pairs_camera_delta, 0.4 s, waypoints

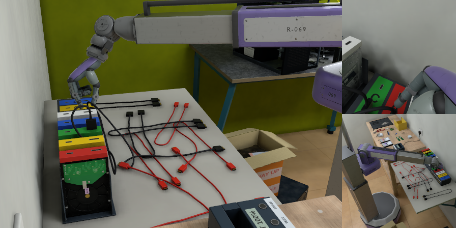R -247 -32 1159, 21 97 10, -95 23 -19, 5, tips 15 31 122, 16 65 122, 6 36 87, -9 31 79, -18 33 70. Base. Camera 604, 2 -90 -43

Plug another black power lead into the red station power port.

position x=+2 y=+2 z=-1 grip=-1 thumb thumb_x=+0 thumb_y=+2 thumb_z=+0 index index_x=-1 index_y=+1 index_z=+1 middle middle_x=+0 middle_y=+0 middle_z=+1 ring ring_x=+0 ring_y=+0 ring_z=-1 little little_x=+0 little_y=+0 little_z=+1 | base forward=+0 left=+0 turn_left=+0.0
